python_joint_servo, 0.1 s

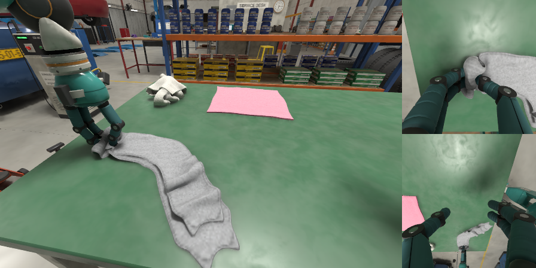R joints 80 84 -63 116 106 -80 -133, 402 -256 999, -2 20 -98, -100 -5 0, 69, tips 0 -44 145, 12 43 147, -12 43 147. L joints 91 70 -100 105 -88 59 -36, 442 268 839, 0 -4 -100, 3 -100 4, 3, tips 0 15 146, 12 -5 148, -12 -5 148. Torso joints 477. Base. Head 9 34. Camera 195 13 1048, 82 12 -57, 15 -99 0
right.servo_j([1.402, 1.467, -1.099, 2.019, 1.857, -1.401, -2.324])
right.gripper.move(0.069)
right.move_thumb(0.000, -0.044, 0.145)
right.move_index(0.012, 0.043, 0.147)
right.move_middle(-0.012, 0.043, 0.147)
left.servo_j([1.581, 1.226, -1.754, 1.834, -1.533, 1.022, -0.633])
left.gripper.move(0.003)
left.move_thumb(0.000, 0.015, 0.146)
left.move_index(0.012, -0.005, 0.148)
left.move_middle(-0.012, -0.005, 0.148)
torso.move(0.477)
base.move(0.000, 0.000, 0.000)
head.move(0.150, 0.601)

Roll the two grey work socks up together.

right.servo_j([1.402, 1.468, -1.098, 2.019, 1.858, -1.401, -2.325])
right.gripper.move(0.070)
left.servo_j([1.618, 1.190, -1.768, 1.841, -1.560, 1.090, -0.570])
left.gripper.move(0.000)
left.move_thumb(0.000, -0.011, 0.133)
left.move_index(0.012, 0.015, 0.137)
left.move_middle(-0.012, 0.014, 0.137)
head.move(0.147, 0.603)
